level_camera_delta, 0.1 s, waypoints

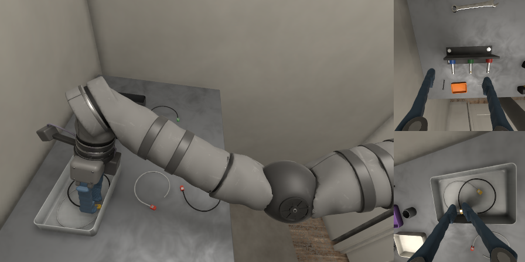R -172 485 217, -18 96 -20, 3 21 98, 14. L -71 362 -557, 0 100 0, 22 0 98, 124. Camera 518, 10 72 69, 99 -14 0

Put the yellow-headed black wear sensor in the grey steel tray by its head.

R500440510500500500536 L500500500
